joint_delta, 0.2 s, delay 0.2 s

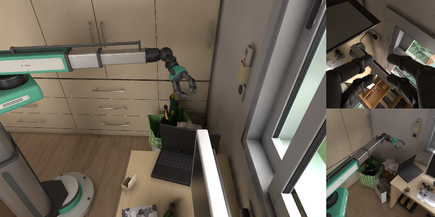R joints 36 130 204 -60 -69 41, 658 -697 355, -19 -87 -46, 51 -49 71, 20, tips 18 -19 146, 18 18 147, -18 18 147, -18 -18 147. Torso joints 888. Camera 12 -1264 923, 51 60 -61, 75 -66 -2

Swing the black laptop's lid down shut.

R508501500484512538499t500500501i500500500m500500500r500500500
